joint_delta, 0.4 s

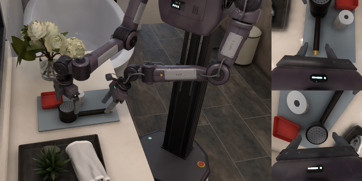R joints 25 1 3 65 70 -90 115, 523 -319 87, 0 1 -100, 15 99 1, 110. L joints 21 0 -75 75 -1 -51 37, 396 -203 53, 41 -38 -83, -67 -74 0, 60. Torso joints 898. Base. Camera 1317 484 1057, -68 -39 -62, -54 84 6

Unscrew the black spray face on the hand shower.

R554415661433535663739487 L509464505417496548500480 B500500500
